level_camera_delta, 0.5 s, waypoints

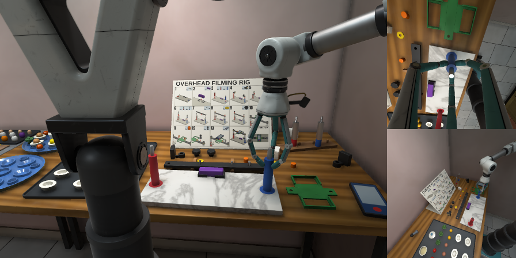R 196 344 618, 0 100 0, -48 0 -88, 21, tips 0 -16 199, 14 8 199, -15 9 199. Base. Camera 1253, -2 35 93, 100 5 0

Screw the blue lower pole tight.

R499500501500639500485t500513496i483492494m514485493 B500500500
